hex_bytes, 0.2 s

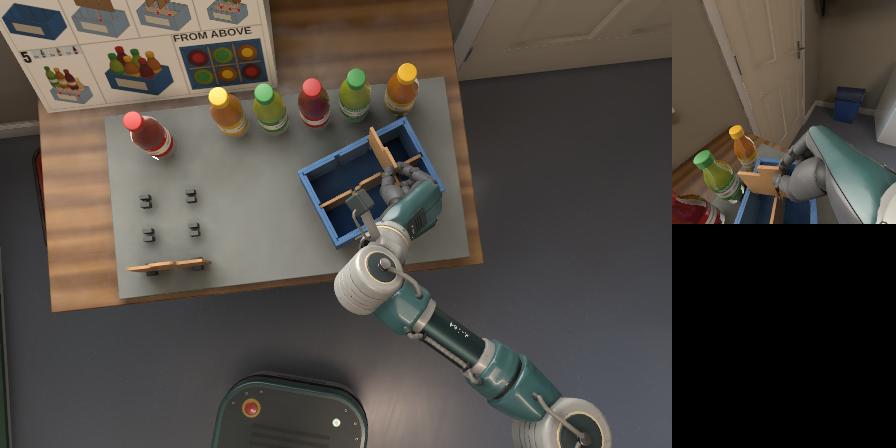R 88 968 185, -23 74 63, 94 1 33, 0, tips 15 38 124, 17 53 126, 6 44 66, -10 42 59, -21 40 54. Base. Camera 1155, 0 99 11, 100 0 0

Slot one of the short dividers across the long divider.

7537F78917FC8737FBFFF800800800800800800800800800800800800800800800800800800
